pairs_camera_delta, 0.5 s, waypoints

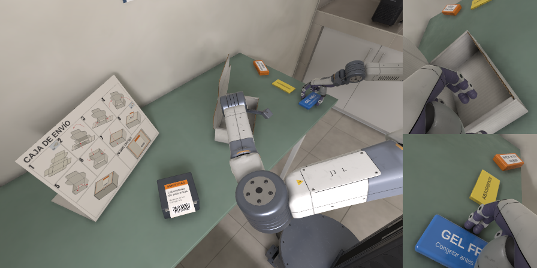R 538 -172 1153, -11 72 69, -67 -56 48, 64, tips 15 6 125, 24 85 125, 6 86 125, -10 40 66, -21 39 60. L 144 -30 901, 2 66 75, -30 72 -62, 46, tips 16 -15 124, 25 -77 125, 9 -77 125, -10 -42 60, -22 -41 54. Base. Camera 764, 0 -66 -75

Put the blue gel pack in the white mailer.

R: position x=+1 y=+1 z=+0 rotation rx=-0.1 ry=+0.1 rz=-0.1 grip=-13 thumb thumb_x=+0 thumb_y=+4 thumb_z=+0 index index_x=+0 index_y=-7 index_z=+0 middle middle_x=+0 middle_y=-9 middle_z=+0 ring ring_x=+0 ring_y=-1 ring_z=+0 little little_x=+0 little_y=+0 little_z=+0 | L: position x=+26 y=+23 z=-61 rotation rx=+10.1 ry=+1.0 rz=-31.7 grip=+4 thumb thumb_x=-1 thumb_y=+1 thumb_z=+0 index index_x=-1 index_y=-3 index_z=+0 middle middle_x=-2 middle_y=-2 middle_z=+1 ring ring_x=+0 ring_y=+2 ring_z=+6 little little_x=+1 little_y=+1 little_z=+5 | base forward=+0 left=+0 turn_left=+0.0
